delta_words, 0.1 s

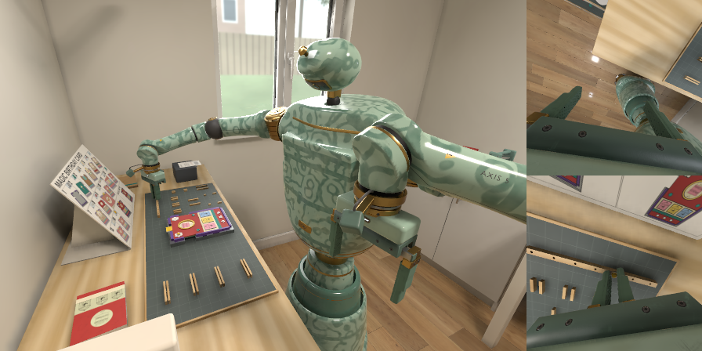R -466 521 995, 0 100 0, -81 0 59, 11. L 169 305 329, 1 100 1, -56 0 83, 110. Base. Camera 555, 0 39 92, 100 -1 0

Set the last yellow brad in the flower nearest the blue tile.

R right 0 tipaway 0 close 3 L right 0 B500500500
